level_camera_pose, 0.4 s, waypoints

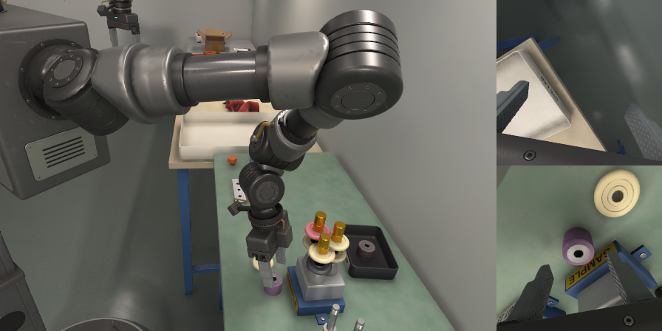R 88 556 503, 21 97 -11, 44 0 90, 62. L -411 282 1218, 0 100 0, -81 0 58, 110. Base. Camera 619, 3 51 86, 100 -6 0
R522639376521597489544500590062 L397570554500600500419500558110 B500500500

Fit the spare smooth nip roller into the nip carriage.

R522649376521597489544500590062 L397570555
